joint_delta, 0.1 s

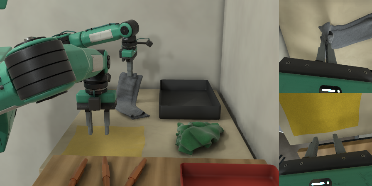R joints 129 53 -116 132 -70 80 -1, 410 -219 902, 1 0 -100, 95 -30 1, 39. L joints 99 48 -83 91 90 -107 16, 629 326 942, 3 12 -99, -44 -89 -12, 5. Torso joints 455. Base. Camera 304 -1159 1290, 23 93 -28, 97 -24 -1

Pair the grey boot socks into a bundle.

R500499500498502502499500 L577448400531539512666498 B500500500
